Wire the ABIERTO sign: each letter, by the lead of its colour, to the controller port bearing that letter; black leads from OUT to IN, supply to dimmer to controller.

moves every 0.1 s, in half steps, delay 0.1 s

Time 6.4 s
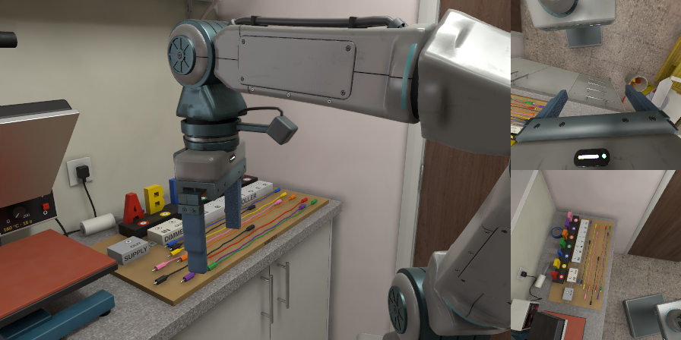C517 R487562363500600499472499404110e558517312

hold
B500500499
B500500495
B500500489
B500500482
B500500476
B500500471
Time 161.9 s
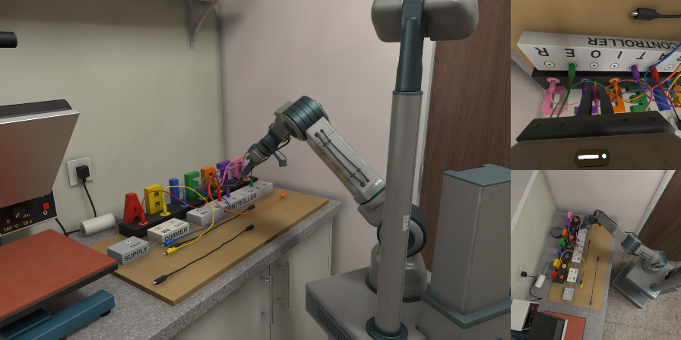C517 R488616615441575529454499411013e532546514

R499528498e488514504
R500514500
hold
R500500500
hold
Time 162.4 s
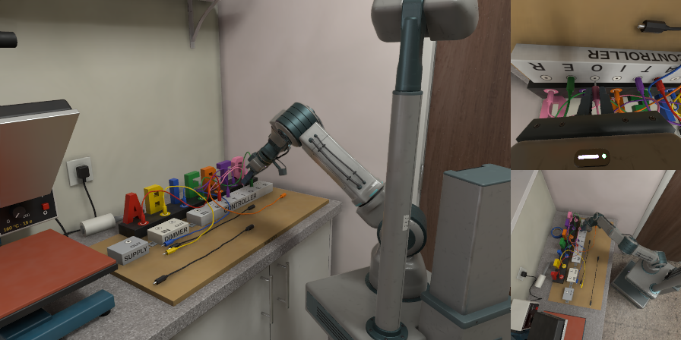C517 R487623615441576529455499411013e528550515

hold
R500502500
R500506500
R500510500
R500510500
R502512499
R502514499
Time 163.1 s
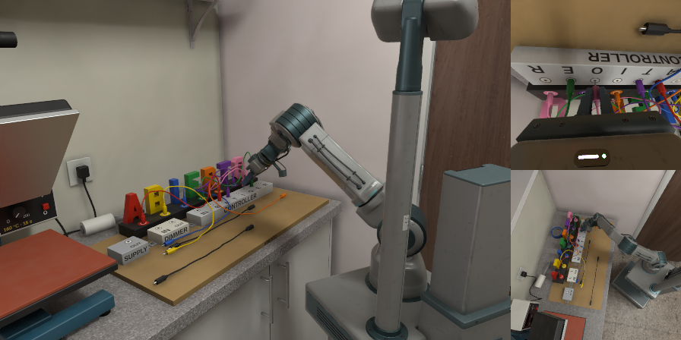C517 R487625615441576529455499411013e528550515

R500510500
R500508500
hold
hold
R500516500
R500524500496500497500
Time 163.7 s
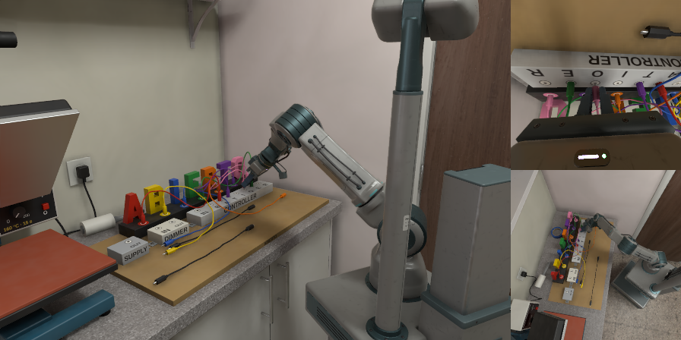C517 R487626615441575529455499411013e528551516

R500526500
R500530500497500495500
R500534500496500493500
R502530499
hold
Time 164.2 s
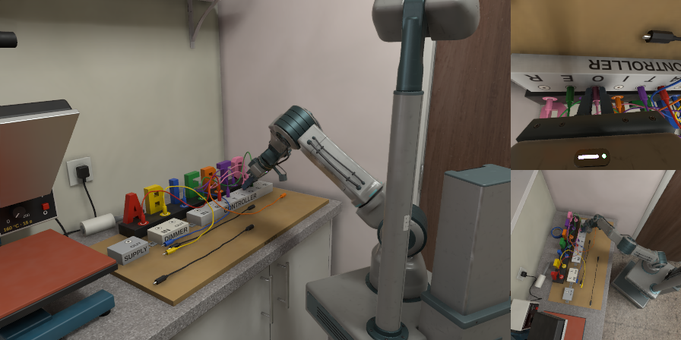C517 R487628615441575529455499411013e527552516

hold
R500518500
R500508500498500496500
R500502500
R500496500500500500500
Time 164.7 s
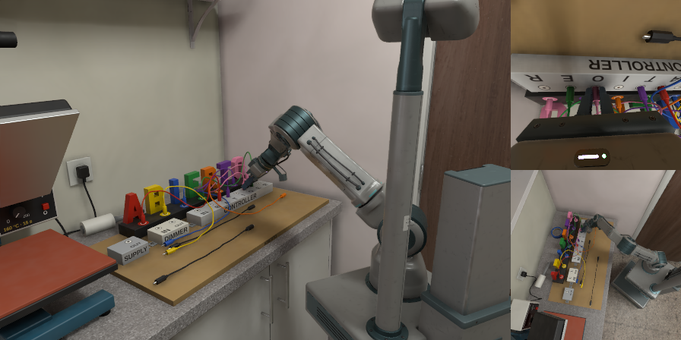C517 R487628615441575529455499411013e527552516

hold
hold
R500496500500500500510
R500496500500500500508
hold
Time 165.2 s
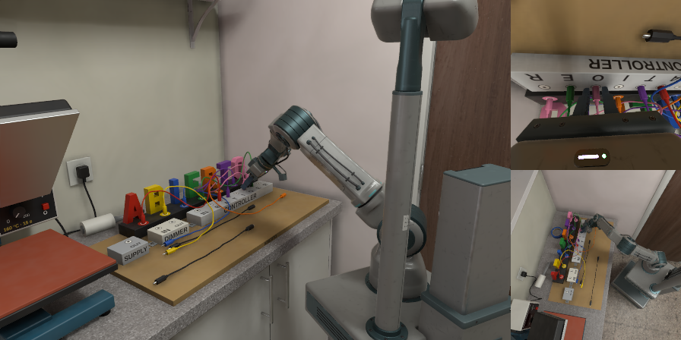C517 R487628615442576529455499411023e527552516

hold
R502498499
R513480491
R528460484499498498500
R547438474496494493500
R561426471493488486500
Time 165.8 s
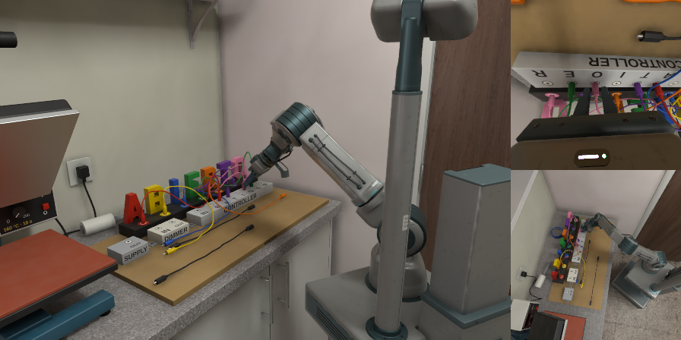C517 R490624613442576529455499411021e529549514

R563428470490478476500
R559438474488470468500
R551452481487464462500
R543466487490464458500
R537478493492464457500
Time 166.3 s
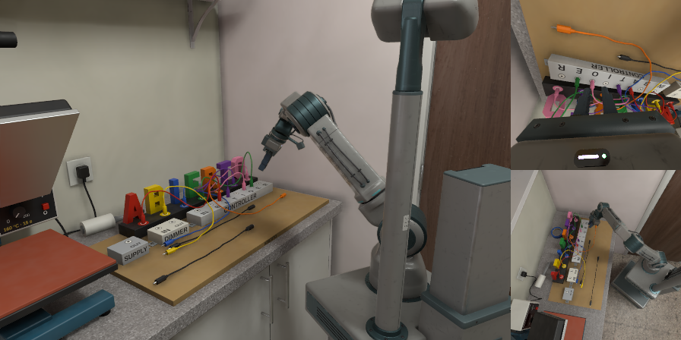C517 R505606606457590510476500403021e535543513

R529486496494462458500
R527490500499462458500
R523494502503464458503
R521498503505464457500
R519502506508464458500
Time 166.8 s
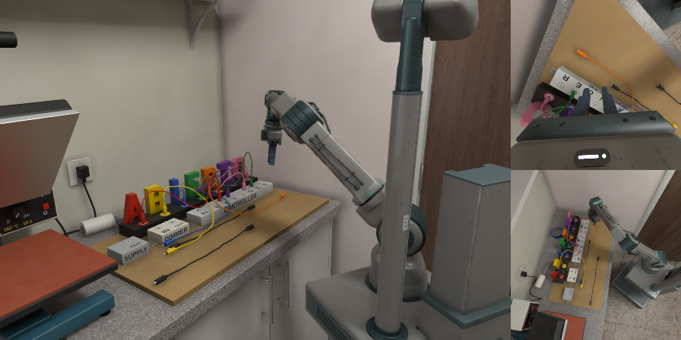C517 R514602605494600500510500401024e531550519

R517508507510464459500
R517512507513462460500
R517518507516462461500
R515522508519464463500e465512448
R513532509522464464500
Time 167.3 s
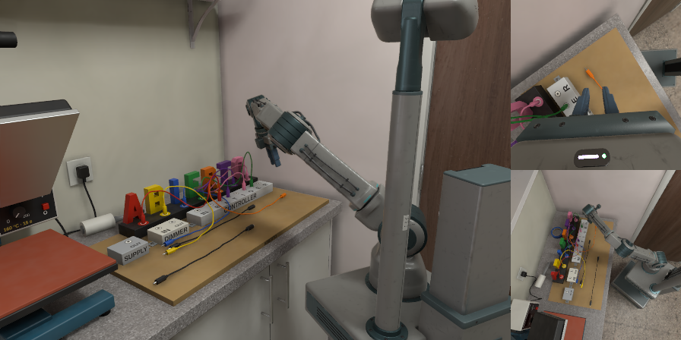C517 R518605607527596512541500409024e522556513

R512540510525464465500
R512554510527466468500
R509564509527468473500
R508568507522472477500
R505566506517478485500
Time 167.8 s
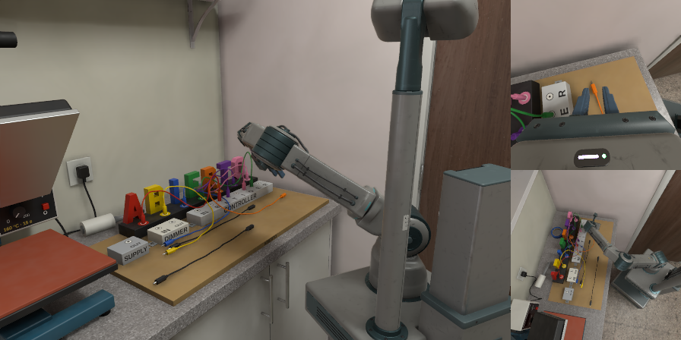C517 R522618610546575547571501429024e512563496

R505554504511486490500
R504538503508492494500
R501520502
R500506500
hold
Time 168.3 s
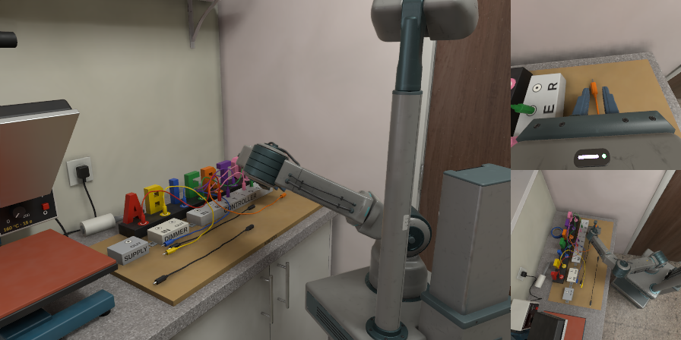C517 R523630611546566559579500438024e506571490

hold
hold
R507508514500492500496
R514516527501484502500
R516526528501484502500
R513534520500490500500
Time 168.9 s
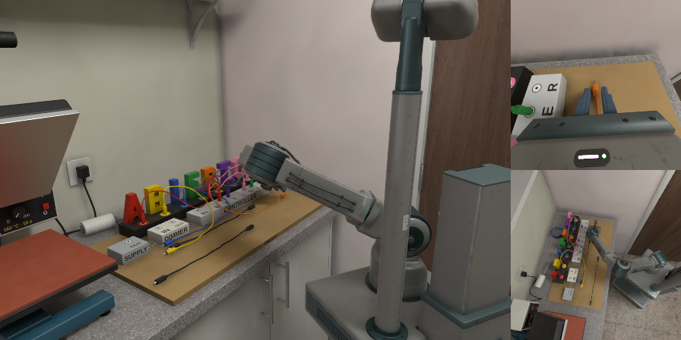C517 R524631613544566562581501442020e507570492

R505532511
R502524504500498500500
R503514501
hold
R500502500
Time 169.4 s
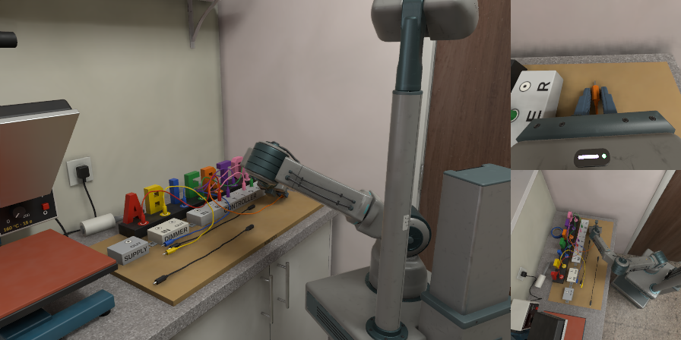C517 R526639616539565564585501447020e507571495

R499502498500500500480
hold
R500502500
hold
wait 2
R500478500498504501500
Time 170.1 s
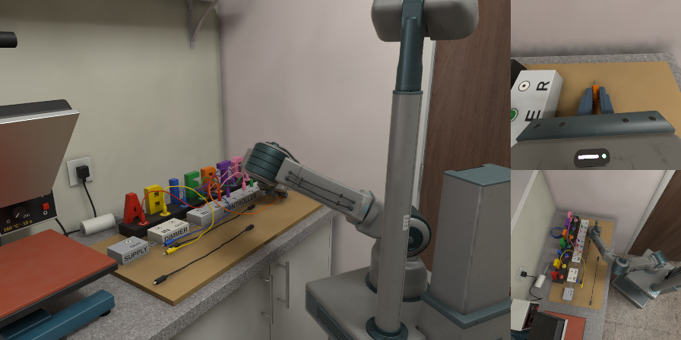C517 R526639616539565565585501447013e507571495

R500454500496512505500
R503438501490528507500
R503438501488540511500
R501448502487548514500
R502456499486550516500
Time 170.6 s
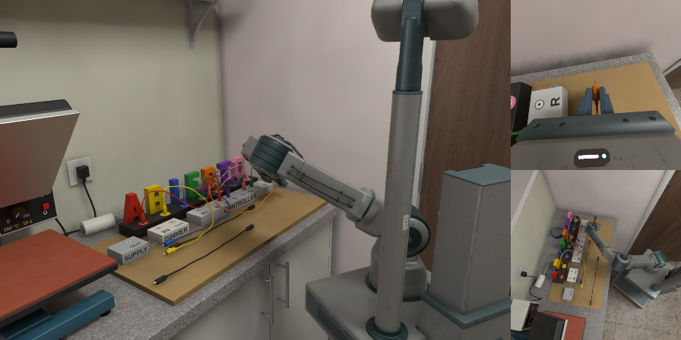C517 R526628616547571552574501432013e510568500

R502464499485552519500
R502468499486552521500
R500472500489550523500
R498476501490550525500
R498478501491548527500
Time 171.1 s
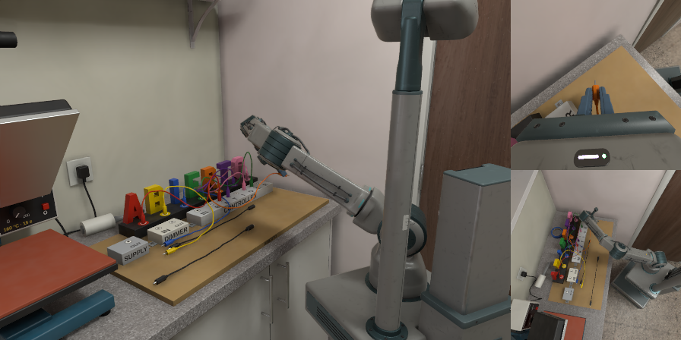C517 R526617616550585519534501406013e517568519

R496480502495548530500
R496478502498548530500
R495478503500548531500
R493480504503546532500
R493482504506546533500
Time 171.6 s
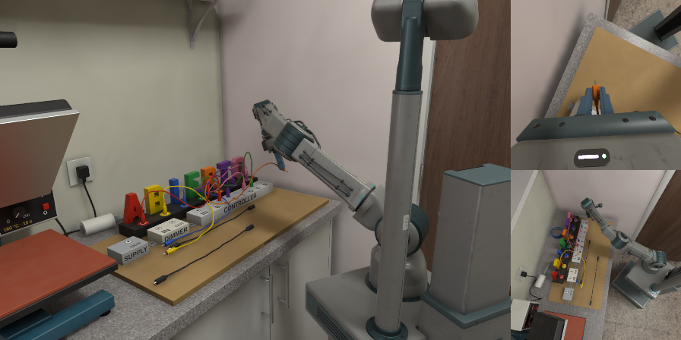C517 R525611617528596497489500401013e528566534

R492482506510544533500
R490482507514544531500
R488482506515544530500
R485482510518542531500
R484482513522542529500
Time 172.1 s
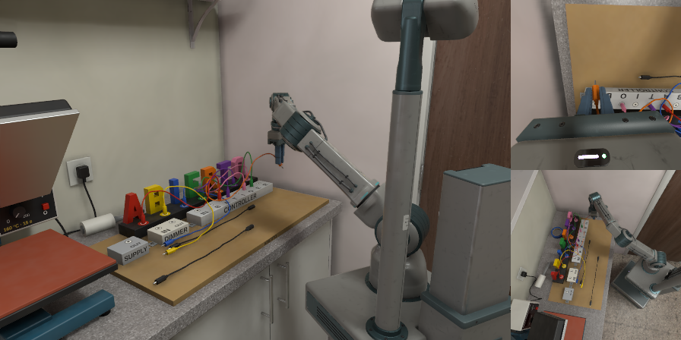C517 R522606619494600502445499416013e532558531

R480482514525542528500
R474480520527540527500
R468480525529538526500
R458484533532538524500
R450490539536536522500
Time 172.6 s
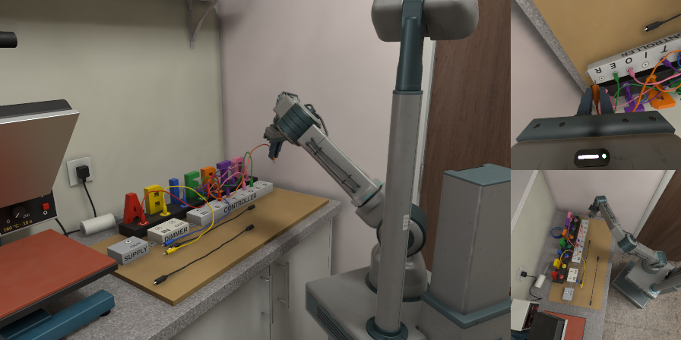C517 R515601624476592532418498443013e530551519

R442514545534528519500
R442542545531520516500
R458570533521512510500
R480582514511506503500
R494576505
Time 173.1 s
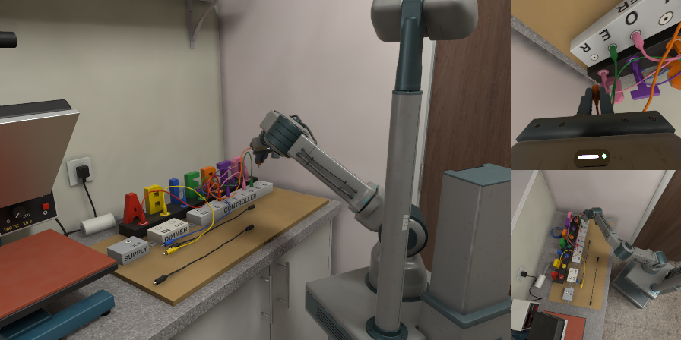C517 R502611634473577558408498461013e521557512

R498562501
R499542498
R499528498e492514502
R502514499
hold
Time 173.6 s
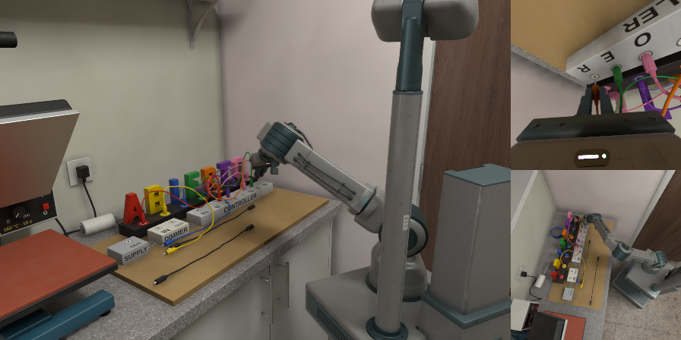C517 R501624634474576559408498461013e518562513

R500498500
hold
hold
hold
R500502500
R500504500501500502500
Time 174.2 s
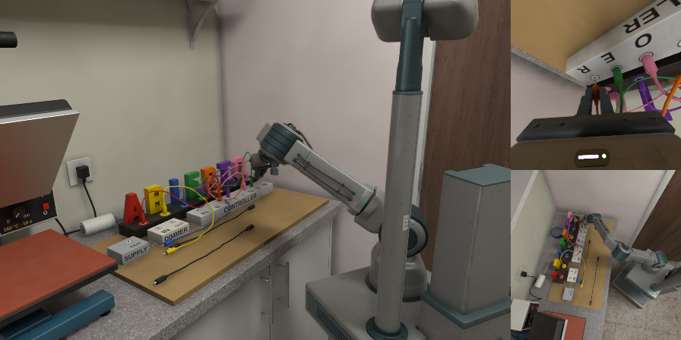C517 R501623635474576559408498461013e518562513

R500508500
R501510502
R500512500
R500514500
R500510500
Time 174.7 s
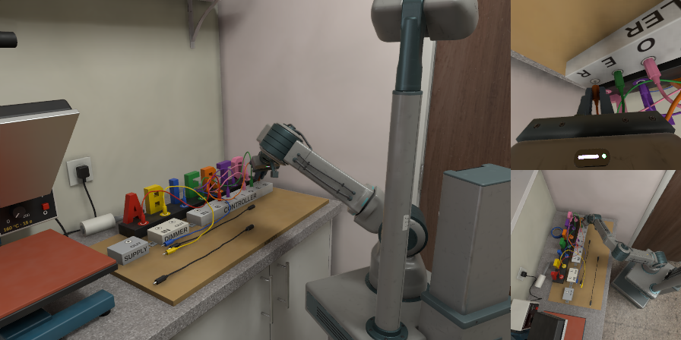C517 R501626635473576560408498461013e517563513

R500508500
R500508500499500498500
hold
hold
R500516500
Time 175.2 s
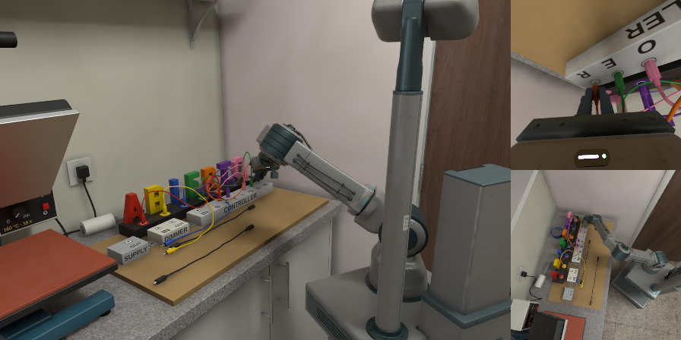C517 R501626635473575560408498461013e517563513

R500524500497500499500
R499530498495500498500
R499534498
R499536498494500496500
R499534498
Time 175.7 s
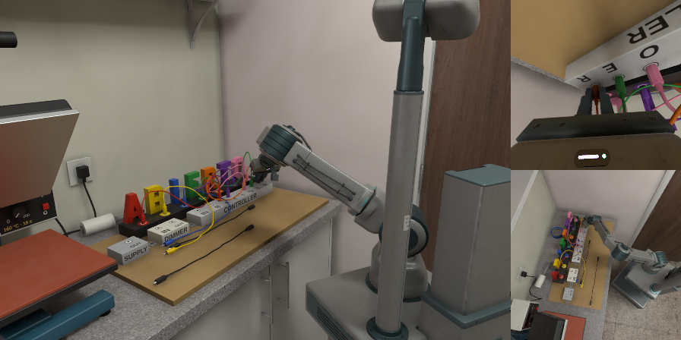C517 R501629635473575560408498461013e517564514

R499532498492500497500
R499530498
R499520498495500498500
R499510498
R498502501497500499500
R498496501
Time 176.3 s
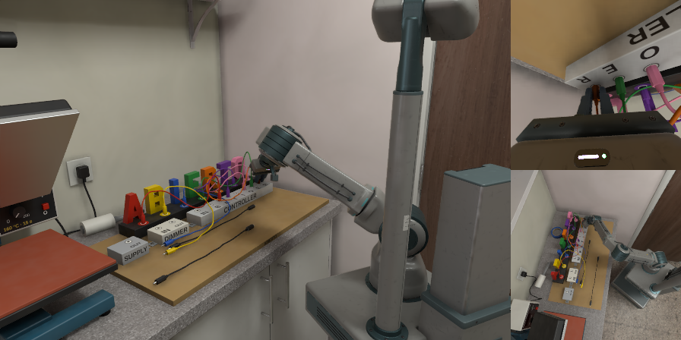C517 R501629635474575560408498462013e517564513

R500496500500498500500
hold
hold
R500496500501500502510
R500496500501500502508
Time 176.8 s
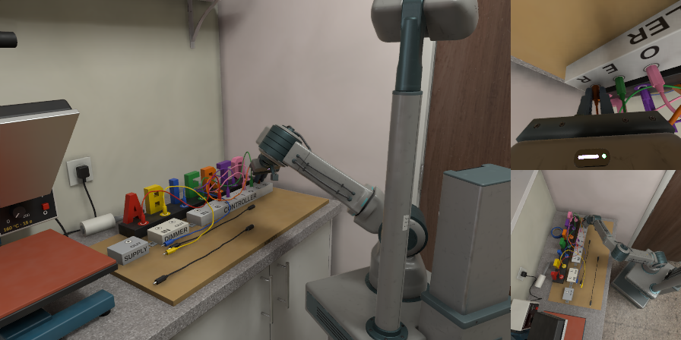C517 R501629635474576560408499461013e517564514

hold
hold
R501498497
R505480484
R511460465497502499500
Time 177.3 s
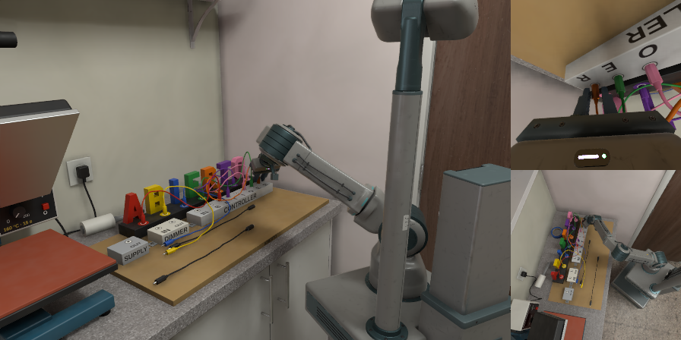C517 R501628635473575560408498461021e517563513

R515440441493504499500
R516430422488506495500
R509432408480510492500
R499440397471514492500
R486454393464516491500
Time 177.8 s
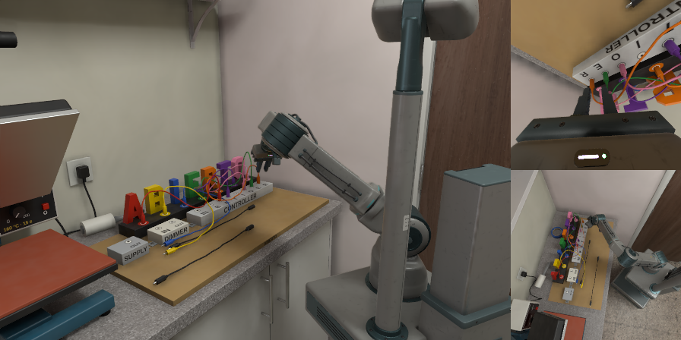C517 R504613618478581554406497465021e519554498

R474464392462516492500
R463476393461516493500
R457484394461516495500
R451488395460514496500
R446492395459514499503e496504488
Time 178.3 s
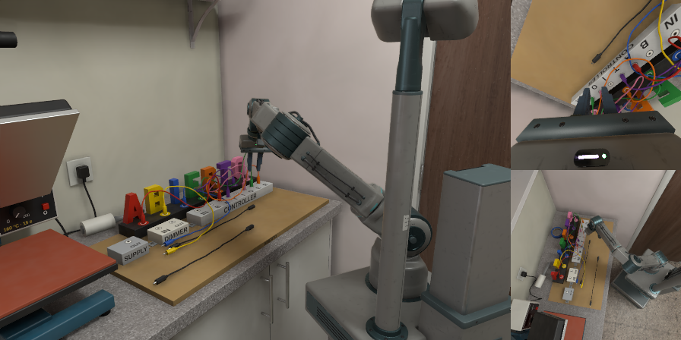C517 R496603586489597523402493482021e519551486

R441496398460514500500
R439500399461514502500
R437504399462514504500
R436506400462512504500
R433510399462512506500
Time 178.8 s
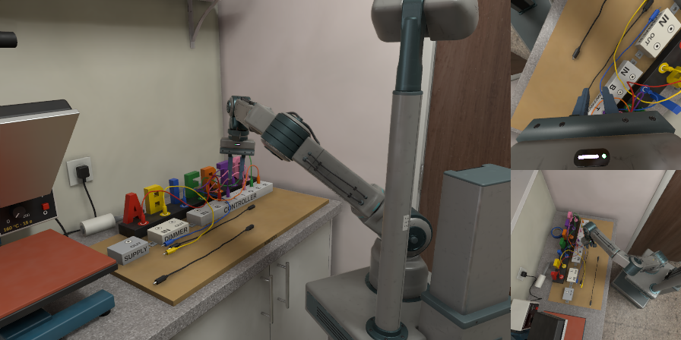C517 R482603561489599492401489496024e518552483

R432512402463512507500
R433518404462510508500
R430522408463510510500
R430530410464510509500
R430536412467510510500
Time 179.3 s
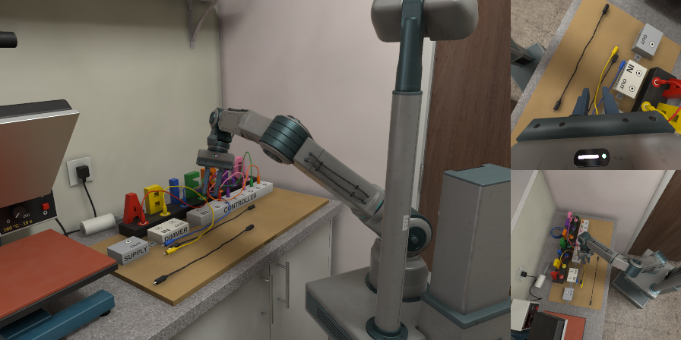C517 R463606535481590461402484511024e517553481

R431546418469510509500
R434552428470508511500
R441554442476506510500
R452552459481506507500
R467542474487504505500
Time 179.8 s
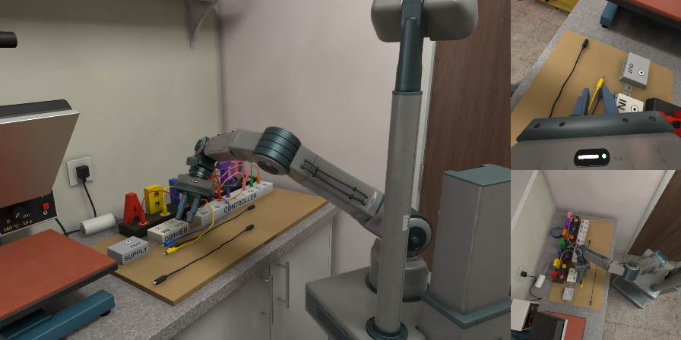C517 R444620513470573438405481524024e513559479

R479532486493502504500
R492516493
R498506496
hold
hold
hold
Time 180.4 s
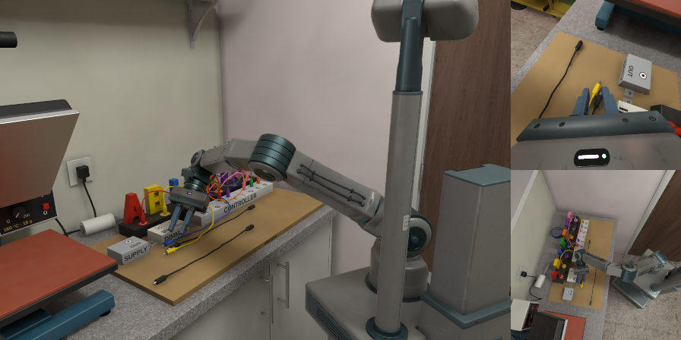C517 R440626510467569435406480527024e510563479

R495500494507516492497
R488502486514530484500
R486506480519538477500
R484512481519542472500
R483520480517544471500
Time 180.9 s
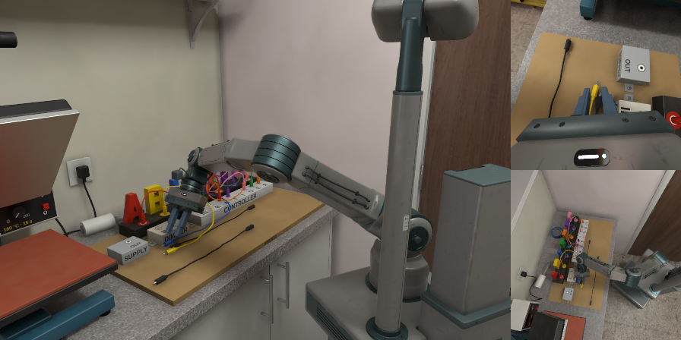C517 R438627507465580451412489546021e512561470

R483526480515540472500
R487534484511528478500
R491540491506516486500
R495534496502508495500
R499526498
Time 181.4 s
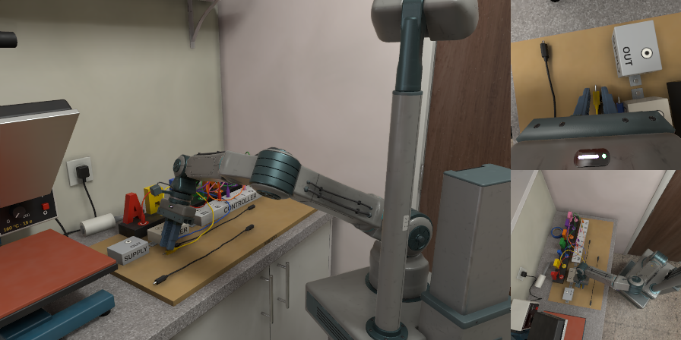C517 R434636503471590468426500567021e511567458

R502514499500500500500
R500506500500500500479
hold
hold
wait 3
R517498489500490500500
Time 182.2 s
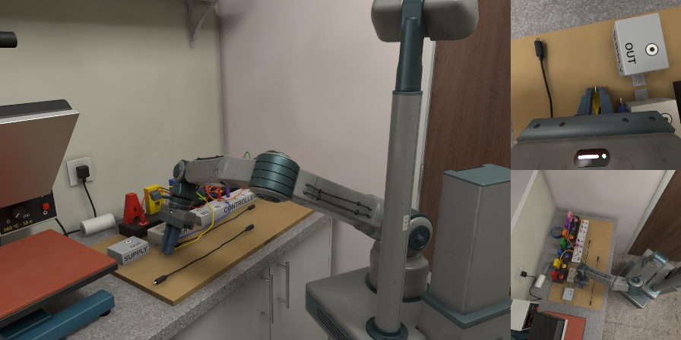C517 R434638503471590468426500567013e510569458

R533498476500482500500
R534498474500480500500
R528500479500484500510
R515502490499492498508
hold
